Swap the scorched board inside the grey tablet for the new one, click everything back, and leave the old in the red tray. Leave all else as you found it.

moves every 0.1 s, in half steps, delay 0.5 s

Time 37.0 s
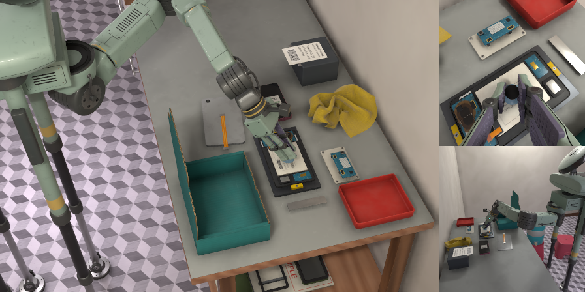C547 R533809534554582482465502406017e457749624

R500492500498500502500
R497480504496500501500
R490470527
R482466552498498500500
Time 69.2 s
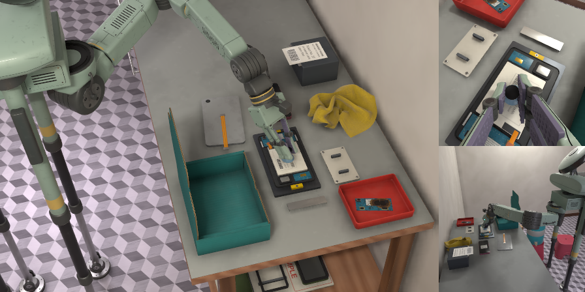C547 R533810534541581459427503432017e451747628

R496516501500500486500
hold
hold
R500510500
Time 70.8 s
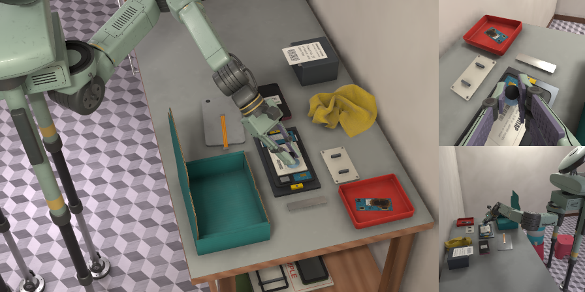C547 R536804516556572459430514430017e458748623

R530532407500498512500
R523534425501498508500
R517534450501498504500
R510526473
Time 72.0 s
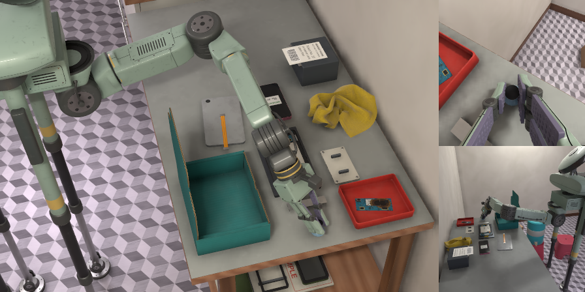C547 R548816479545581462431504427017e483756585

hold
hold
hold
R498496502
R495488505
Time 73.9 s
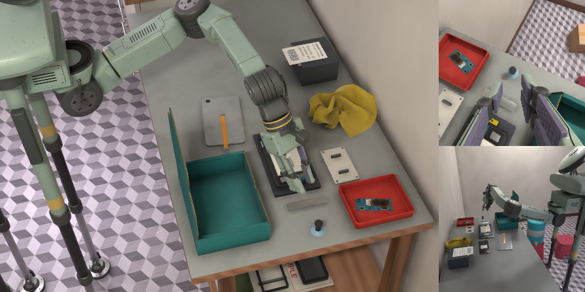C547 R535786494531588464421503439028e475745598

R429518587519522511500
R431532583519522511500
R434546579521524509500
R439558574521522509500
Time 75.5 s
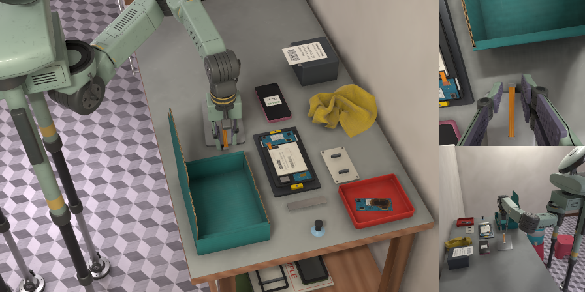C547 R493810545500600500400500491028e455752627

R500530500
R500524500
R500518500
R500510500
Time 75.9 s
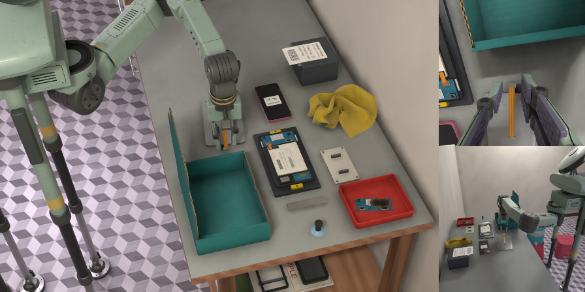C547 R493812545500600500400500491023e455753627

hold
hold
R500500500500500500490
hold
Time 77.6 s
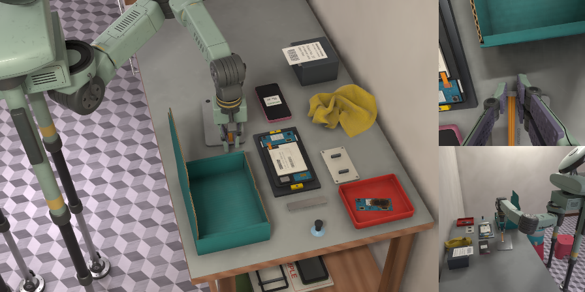C547 R503812547500600500401500490014e457753625

R581502429500492498500
R568506419500492498500
R555510411500494498500
R541512413500494498500
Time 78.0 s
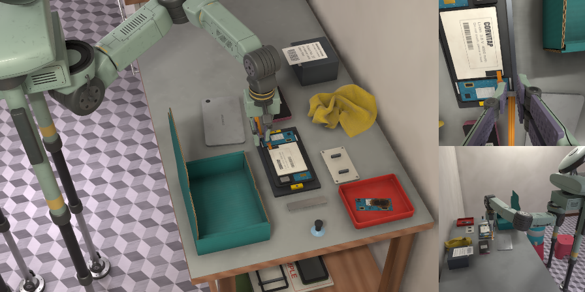C547 R524809545499600500401499484014e468753615

R524514431
R513512449
R506508473
hold
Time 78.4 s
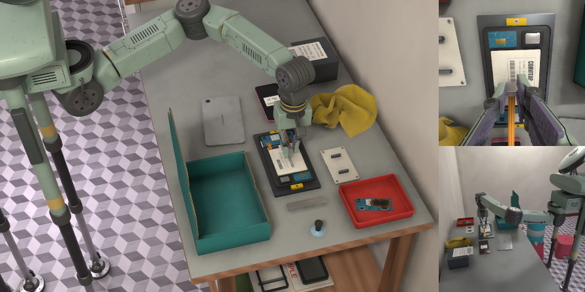C547 R538809531499600500402499479014e479755596

hold
hold
R500506500498498498500
R500510502
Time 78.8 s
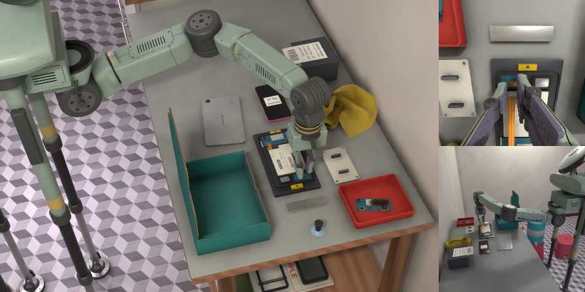C547 R543812518499600500403499477014e483756585

R500512502500500498500
R500508500
R498506500
R498504500
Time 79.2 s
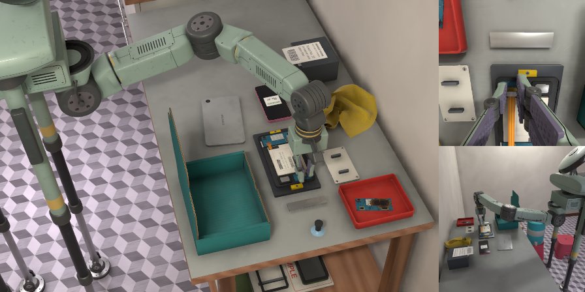C547 R543812517500600500403500477014e483757586

hold
hold
R500500500
hold
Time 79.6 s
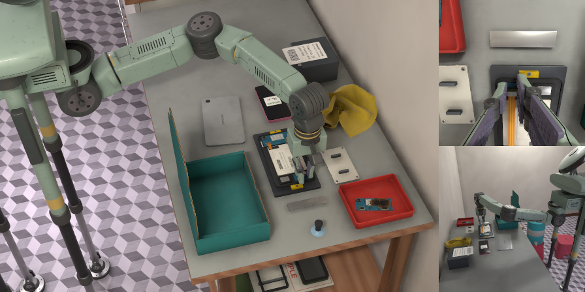C547 R543814518501600500403501477014e483757586

hold
hold
hold
R500500500500500500504
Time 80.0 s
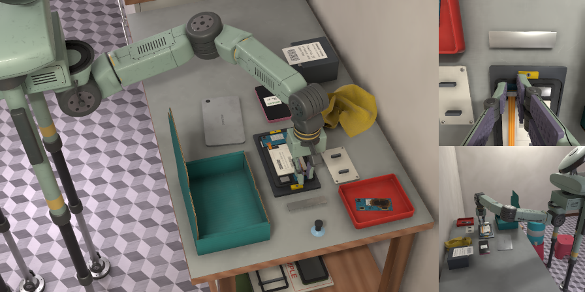C547 R542814518501600500403501477014e483757586

hold
hold
hold
R500498500
R500494500
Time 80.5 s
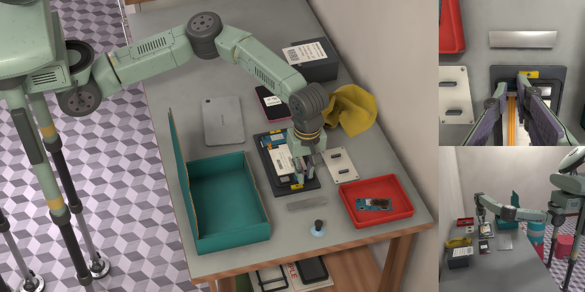C547 R542814518501600500403501477017e483757586

R499490508
R499486534
R499486563
R499492577
R500502573
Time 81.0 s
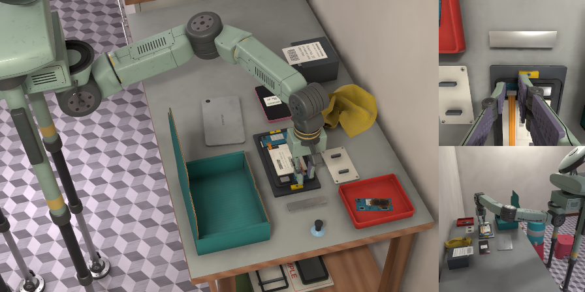C547 R543814518501600500403501477019e483757586

R500510555
R499514532
R498516512
R499514504
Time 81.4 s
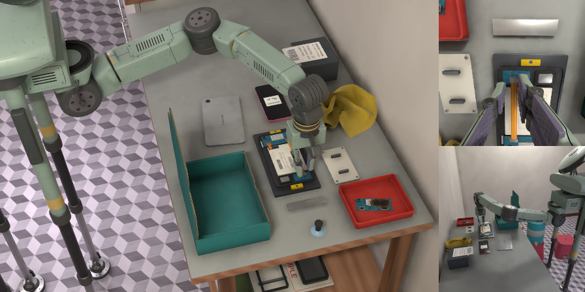C547 R542811526501600500403501477019e480756594

R502514500
R502518500
hold
hold
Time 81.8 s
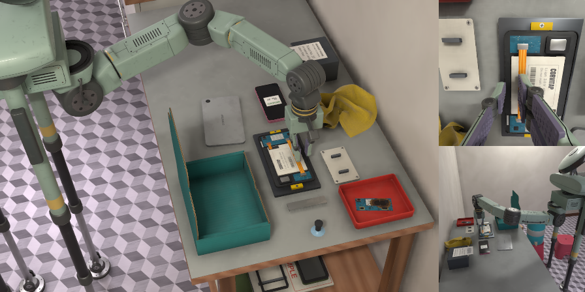C547 R542813536501600499403501477019e477757600

R500504502500500500540
R500492502500500500540
R500480500500500500540
R501468494500500500540
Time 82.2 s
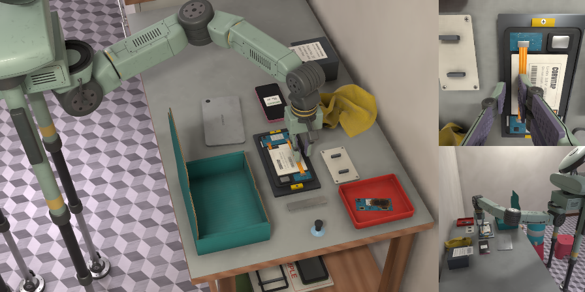C547 R542814536501600500403501477018e478757600

R500470472500500500540
R500478443500500500540
R500492415500500500540
R502504399500500500540
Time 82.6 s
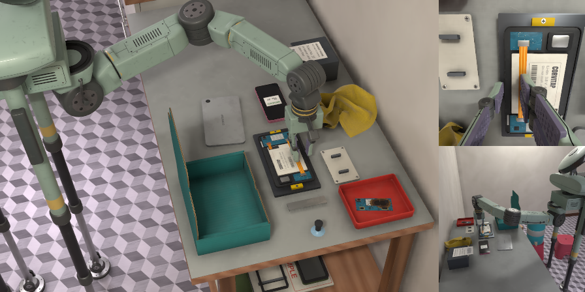C547 R542812536500600499403500477033e477756600

R503514395500500498536
R503518397
R501518407500500500500
R501514425
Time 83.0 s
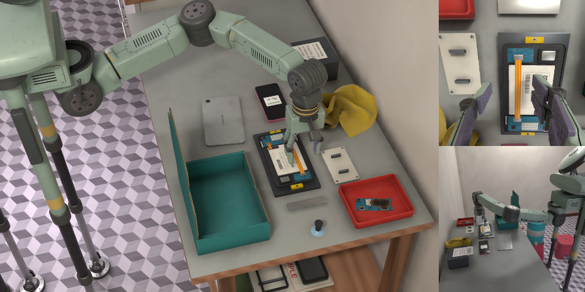C547 R542808526500600499403500477069e480754592

R500508458
R500502486
hold
hold
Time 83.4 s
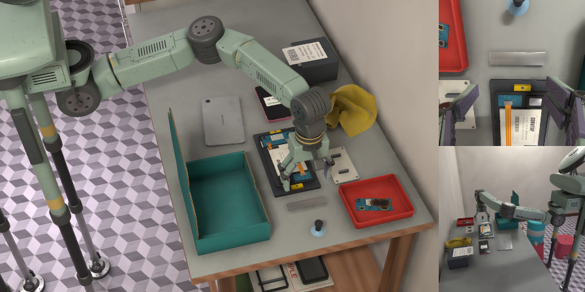C547 R543811505500600500403500477104e485756575

R500516500
R502532500500502500500
R502538502
R500530500
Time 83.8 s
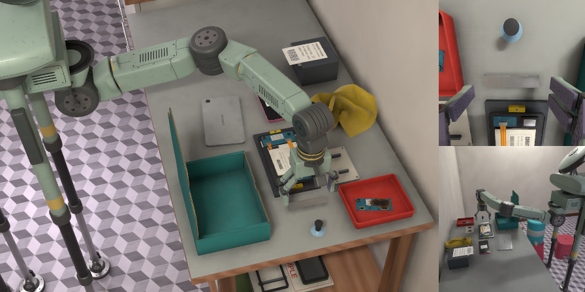C547 R543812500500600500403500477105e486757570

R500520500
R500514500
hold
R500504500
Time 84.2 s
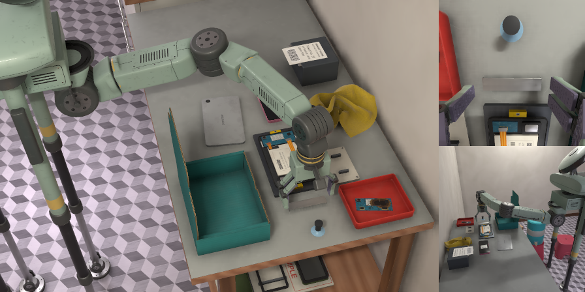C547 R543817500500600500403500478105e487759571

hold
hold
R500500500500500500483
hold
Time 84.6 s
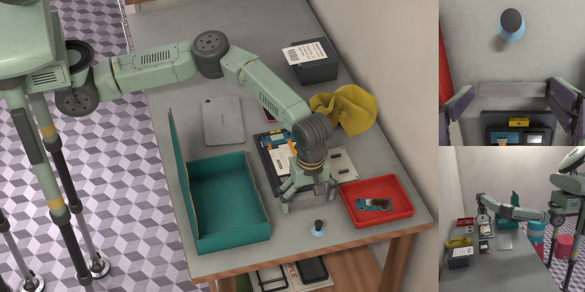C547 R543820500500600500403500478105e487761571

hold
hold
hold
hold
R500498500
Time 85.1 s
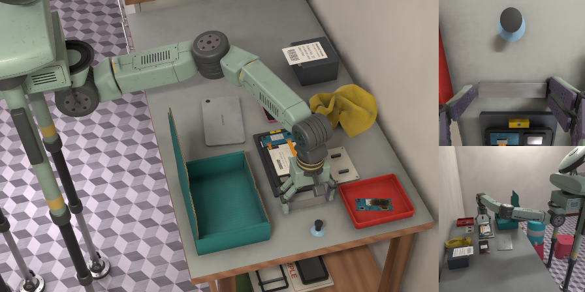C547 R543820500500600500403500478097e487761571

R500492500
R500482502
R496462512
R493442523
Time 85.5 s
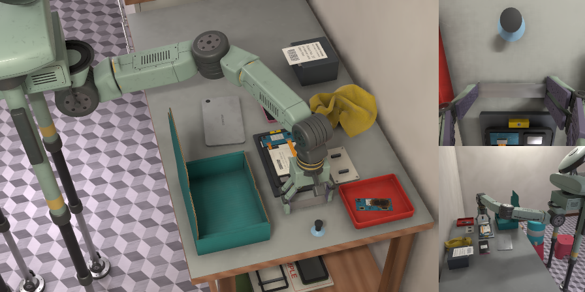C547 R543820500500600500403500478096e487761571

R488430545
R480434566
R478448584
R474464595
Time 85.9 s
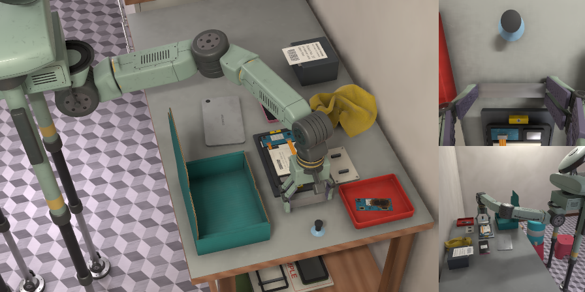C547 R543816501500600500403500478096e486759572

R472482599
R471494603
R471510603
R474522599
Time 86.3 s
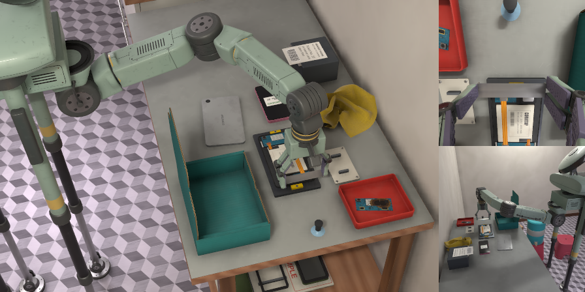C547 R539803513501600500403501478096e482751584

R475540587
R480550572
R487550547
R494540525
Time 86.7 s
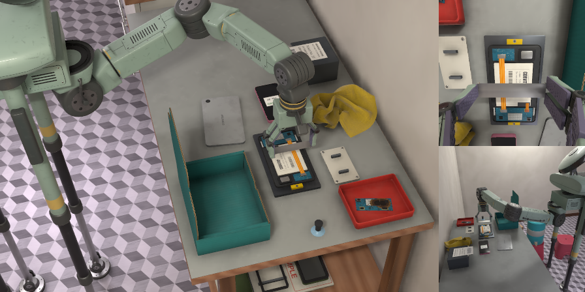C547 R533801534501600499403501478096e474750603

R497524510
hold
hold
hold
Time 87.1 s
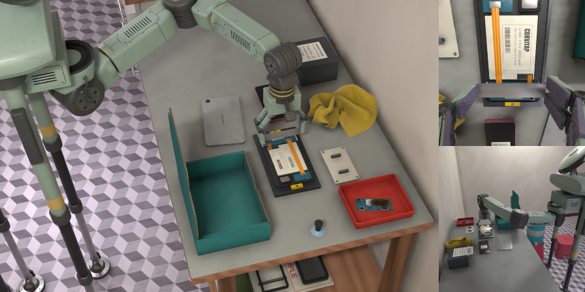C547 R529810549500600499403500478096e467754616

R500506500
R500510502
R498512502
R498512500
R500514500
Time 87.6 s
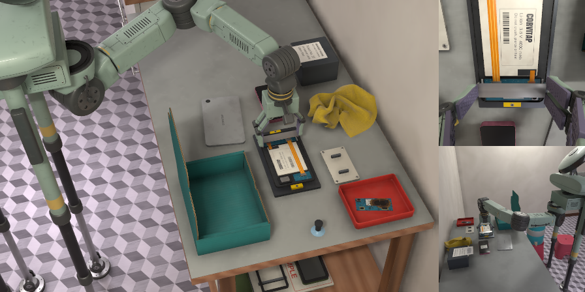C547 R528813551500600500403500478096e466755617

R500514500502500500500
R500516500
R500520502
R500522502
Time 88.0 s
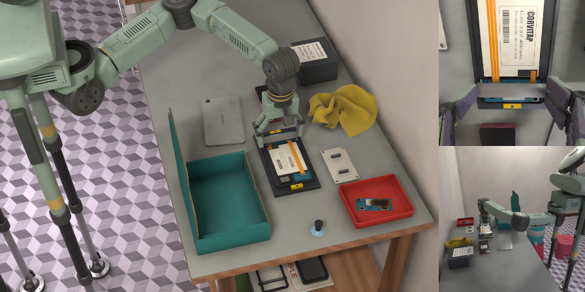C547 R528816551500600500403500478096e466756617

hold
hold
R500512502500500500524
R500502502
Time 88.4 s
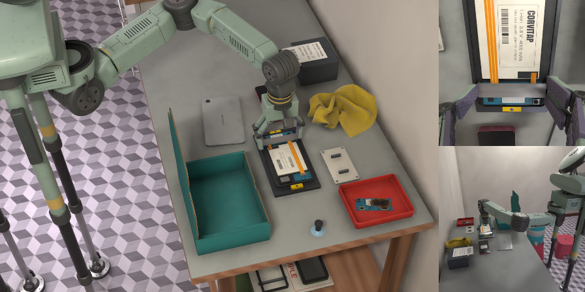C547 R528816550500600500403500478096e467757617

R500496502
R500486500
R500482500
R498478502
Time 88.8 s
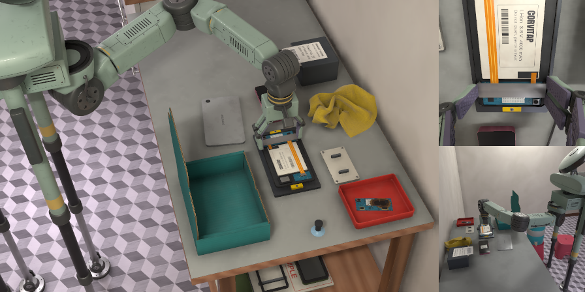C547 R528817551500600500403500478101e467757617

R478476513500502500500
R456478526500504500500
R433486541500506500500
R424496550500508500500
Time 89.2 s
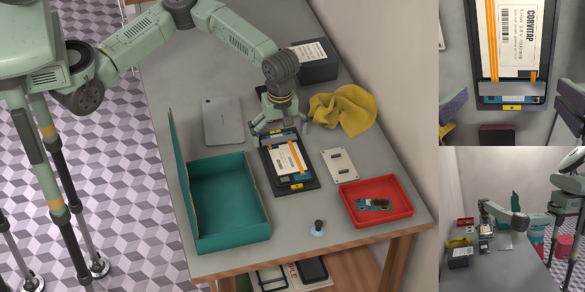C547 R528815551500600500403500478120e466756617

R415504554500508502500
R416508553500508502500
R414512552500510502500
R416512551500510502500
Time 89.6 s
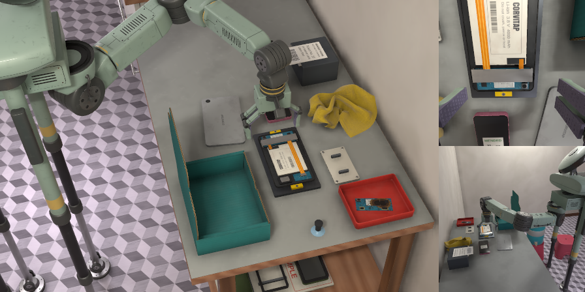C547 R520810555501600500402501480120e460753623

R427510546502508502500
R445508534502506502500
R467506519
hold
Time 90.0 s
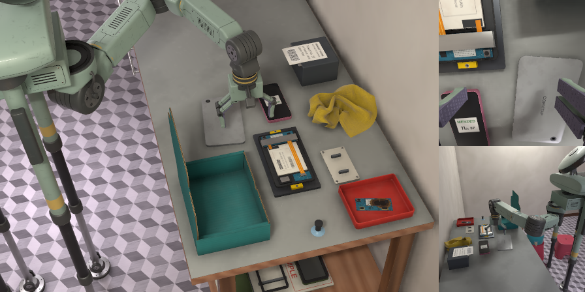C547 R503812567501600500401501487120e444754636

hold
hold
hold
R500516500
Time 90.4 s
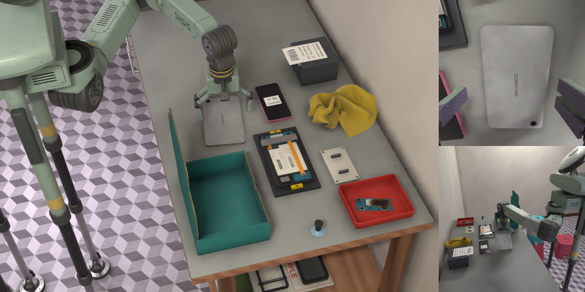C547 R490813574501600500400501491120e431755643

R500532500
R500536500498500500500
R500530500e501524504
R498522500
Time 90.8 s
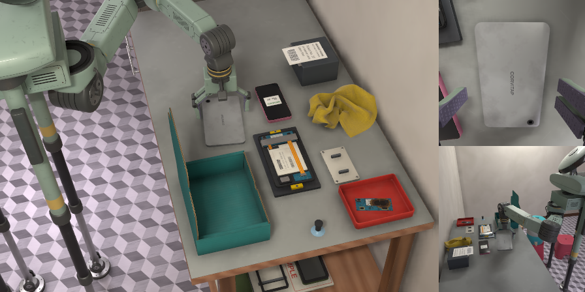C547 R490814574500600501400500491120e431755642

R500516500
hold
hold
hold
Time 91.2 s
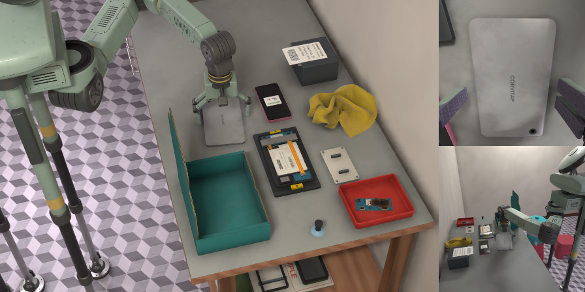C547 R490821574500600500400500491120e432759643

R500500500500500502478
hold
R500500500500500500500
hold
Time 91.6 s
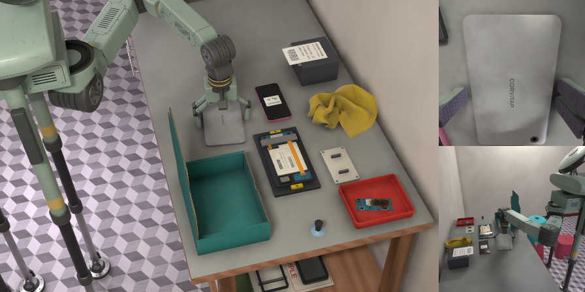C547 R490822574500600500400500491120e432761643

hold
hold
hold
hold
R500496500
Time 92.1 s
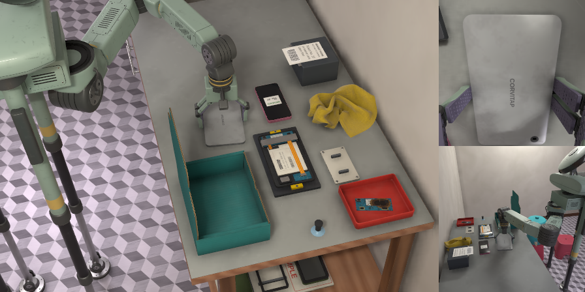C547 R490822574500600500400500491108e432761643

R500490500
R508474501
R522454503
R544440502500498500500
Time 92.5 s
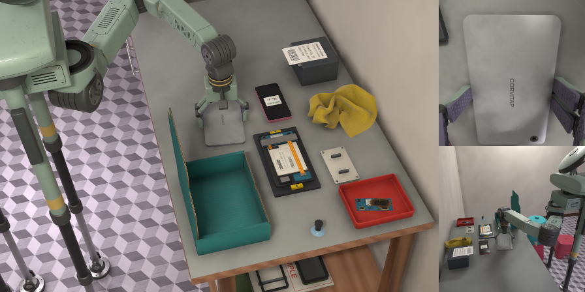C547 R490822574500600500400500491107e432761643

R567436498500494500500
R582444492500494500500
R592454481500494500500
R589470468502494498500
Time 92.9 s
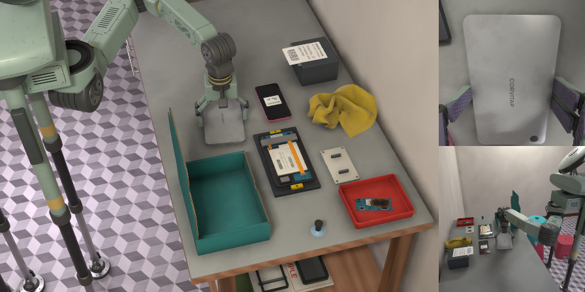C547 R491818574500600500400500491107e432758643

R592480453502494498500
R584492437500494498500
R571502425500494498500
R555512415500494498500
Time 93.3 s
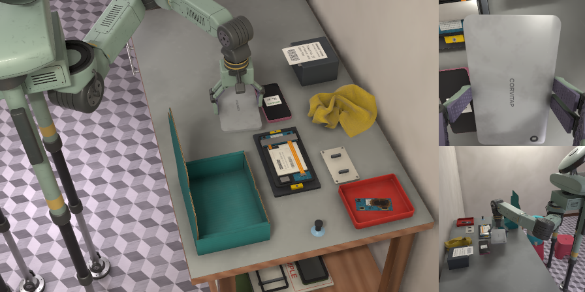C547 R506806573499600499401499488107e443753636

R542522405500494498500
R526534407500494498500
R514544415500494498500
R506546430
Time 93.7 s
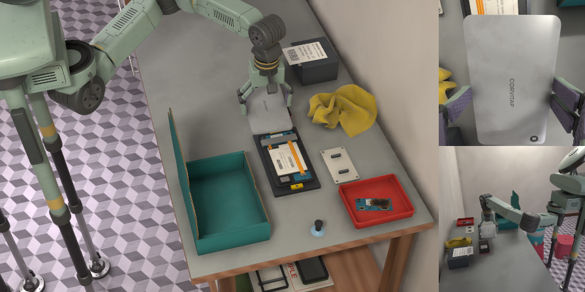C547 R525802561499600500402499483107e460751622

R500542456
R499530476
R499514492
hold
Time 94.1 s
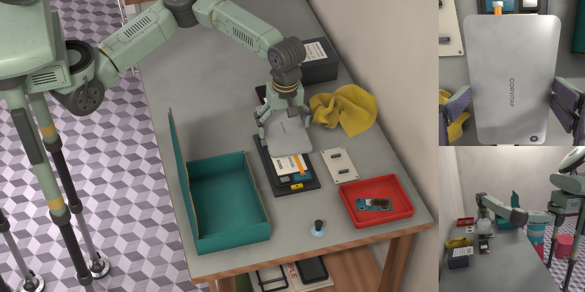C547 R531807544499600500402499479107e471753609

hold
hold
R498506500500498500500
R498512498
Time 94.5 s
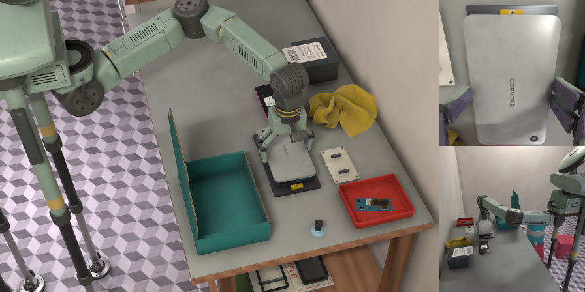C547 R532815536500600500402500478107e474756605

R500514500
R500512500
R500514500
R500518500
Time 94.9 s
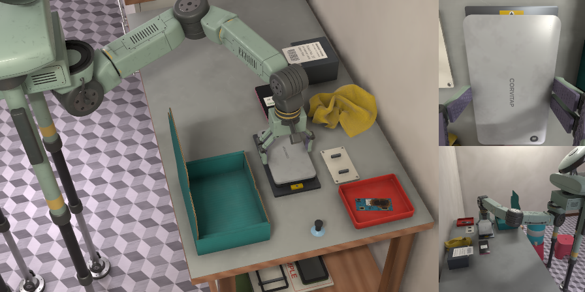C547 R532815536500600500403500477107e474756606

R498520500
R498526500500500500500
hold
R498526500
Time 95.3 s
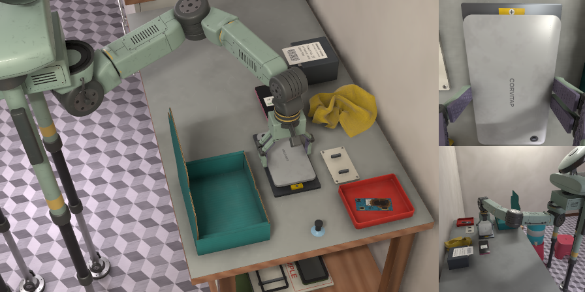C547 R532818535500600500403500477107e475757606

hold
hold
R498512500500500500513
R498502500
